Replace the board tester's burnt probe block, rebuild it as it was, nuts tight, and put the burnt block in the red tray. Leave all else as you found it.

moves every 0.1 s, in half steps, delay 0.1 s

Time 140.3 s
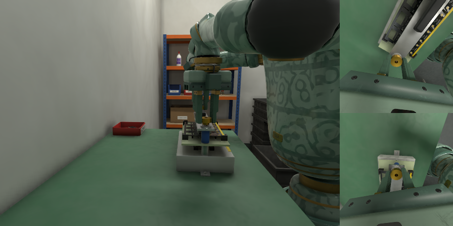C510 R531531444500600500600500505028e539488515 L527532388500600500600500510028e539487317

R504502497500542500500 L500500500500542500500
R502502498500516498500
L500500502500502500500
R502498502500496500500 L500498502500496500500
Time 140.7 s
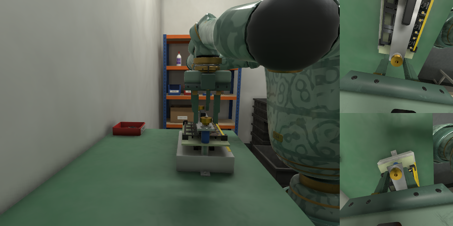C510 R531531444500600500599500486038e539490515 L527532388501600500600499491038e539488318

R502498502500470500500 L502498500500470500500
R500498500500440500500 L502500500500440500500
R500498500500414500500 L502500500500414500500
R500500500500394500500 L502498500500394500500
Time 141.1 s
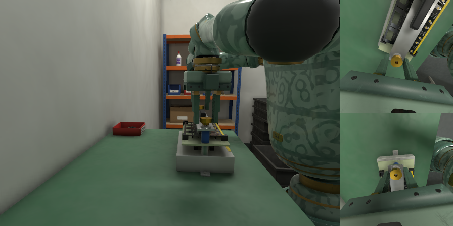C510 R531531444500600500596500527038e538487515 L527532388501600500595499531038e538484317

R502500500498386500500 L502498500500386500500
R502498502498386500500 L500498500500384500500
R500498502500384500500 L500498500500384500500
R500498500500384500500 L502498500500386500500
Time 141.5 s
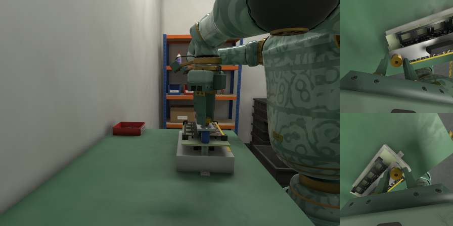C510 R532531444500600500542500591038e538479516 L527532388500600500537500593038e538476317

R500498500500386500500 L502500500500386500500
R502498500500384500500 L502500500500384500500e501470504
R502500500500384498500e500480500 L502498502500384500500
R500500500498386498500 L502498500500386500500
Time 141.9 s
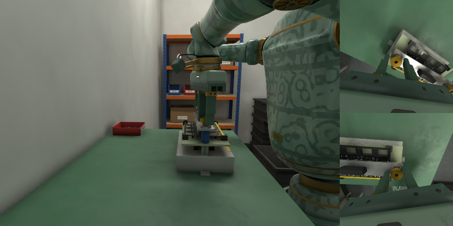C510 R532531444500600501457499590038e538473515 L527532388500600500453500588038e538469317

R500498500498386500500 L500500500500386500500
R500498502500384500500 L500500500500384500500
R502498500500384500500 L502498500500384500500
R502498500498384500500 L502498500500384500500
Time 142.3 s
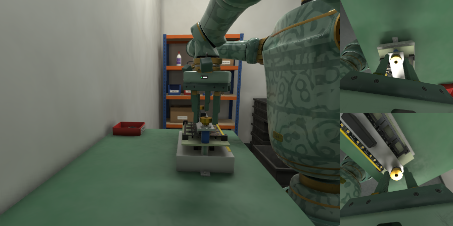C510 R532531444500600500403500526038e538468515 L527532388500600500402500521038e539461318

R500498500498384500500 L502498500500384500500
R500500502500384498500 L502498500500384500500
R502500500500384500500 L502500500500386500500
R502498500500384500500 L500500500500386500500
